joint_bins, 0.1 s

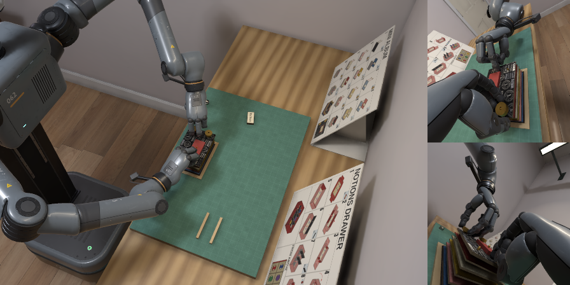R joints 71 41 -93 77 -129 -34 -149, 571 111 90, 27 76 -59, 20 56 81, 0, tips 23 44 81, 23 37 118, 6 44 75, -13 41 66. L joints 92 87 -107 119 109 -28 -22, 531 218 93, 0 1 -100, -54 84 1, 28, tips 17 -24 123, 26 -69 125, 6 -69 124, -13 -40 67. Torso joints 637. Base. Camera 921 -566 1205, -22 55 -81, 93 38 0

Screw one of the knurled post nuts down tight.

128 128 128 128 128 128 128 1 128 128 128 128 129 128 128 128 128 128 128 128 129 131 119 135 81 133 184 76 128 128 128 128 128 128 128 128 128 128 128 128 128 128 128 128
